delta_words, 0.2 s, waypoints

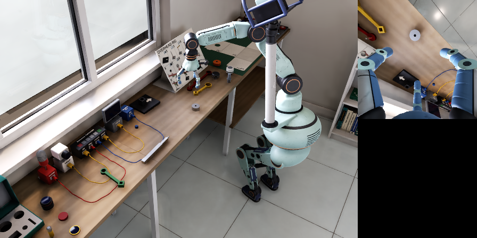R 65 1095 1694, 1 100 1, -41 1 -91, 108, tips 0 -64 147, 52 30 147, -52 30 147. Base. Camera 1309, 0 63 78, 100 0 0

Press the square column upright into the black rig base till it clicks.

R left 51 down 87 away 12 ccw 40 close 30t500512500i484490500m516490500 B500500500
